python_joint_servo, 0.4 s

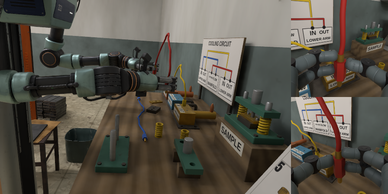R joints -23 9 119 81 -30 19, 490 -146 217, 83 55 -7, 55 -84 0, 10, tips 0 -16 129, 12 10 130, -12 14 130. L joints -23 9 119 79 -30 20, 489 136 220, 84 -54 -7, -54 -84 0, 11, tips 0 16 129, 12 -10 130, -12 -13 130. Torso joints 786. Base. Camera 335 -796 339, 11 96 -26, 99 -10 7
right.servo_j([-0.393, 0.165, 2.074, 1.406, -0.528, 0.324])
right.gripper.move(0.010)
right.move_thumb(0.000, -0.016, 0.129)
right.move_index(0.012, 0.010, 0.130)
right.move_middle(-0.012, 0.014, 0.130)
left.servo_j([-0.397, 0.159, 2.084, 1.382, -0.528, 0.346])
left.gripper.move(0.011)
left.move_thumb(0.000, 0.016, 0.129)
left.move_index(0.012, -0.010, 0.130)
left.move_middle(-0.012, -0.013, 0.130)
torso.move(0.786)
base.move(0.000, 0.000, 0.000)

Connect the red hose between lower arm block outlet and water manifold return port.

right.servo_j([-0.396, 0.164, 2.079, 1.391, -0.523, 0.338])
right.gripper.move(0.000)
right.move_thumb(0.000, -0.008, 0.125)
right.move_index(0.012, 0.004, 0.127)
right.move_middle(-0.012, 0.006, 0.127)
left.servo_j([-0.397, 0.155, 2.086, 1.375, -0.531, 0.349])
left.gripper.move(0.000)
left.move_thumb(0.000, 0.008, 0.124)
left.move_index(0.012, -0.004, 0.126)
left.move_middle(-0.012, -0.007, 0.126)
base.move(-0.010, 0.084, 0.002)
